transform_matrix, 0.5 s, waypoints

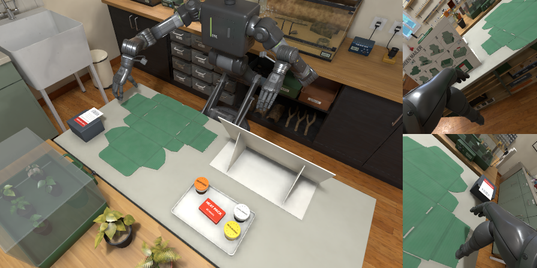R 616 -232 892, -8 0 -100, 100 -1 -8, 96, tips 15 -12 123, 21 106 124, 4 106 125, -13 107 122, -28 104 102. L 327 398 945, 0 0 -100, -100 0 0, 96, tips 15 12 123, 21 -106 124, 4 -106 125, -13 -107 122, -28 -104 102. Base. Camera 1211 633 1660, -55 -37 -75, -57 82 1
right matrix: 0.012 0.996 -0.085 0.616 1.000 -0.012 -0.002 -0.232 -0.003 -0.085 -0.996 0.892; gripper: 0.096; thumb: 0.015 -0.012 0.123; index: 0.021 0.106 0.124; middle: 0.004 0.106 0.125; ring: -0.013 0.107 0.122; little: -0.028 0.104 0.102
left matrix: 0.000 -1.000 -0.002 0.327 -1.000 0.000 -0.002 0.398 0.002 0.002 -1.000 0.945; gripper: 0.096; thumb: 0.015 0.012 0.123; index: 0.021 -0.106 0.124; middle: 0.004 -0.106 0.125; ring: -0.013 -0.107 0.122; little: -0.028 -0.104 0.102
base: 0.000 0.000 0.000

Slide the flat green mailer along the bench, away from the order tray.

right matrix: 0.012 0.996 -0.090 0.616 1.000 -0.012 0.004 -0.233 0.003 -0.090 -0.996 0.886
left matrix: 0.000 -1.000 -0.002 0.378 -1.000 0.000 -0.002 0.365 0.002 0.002 -1.000 0.955
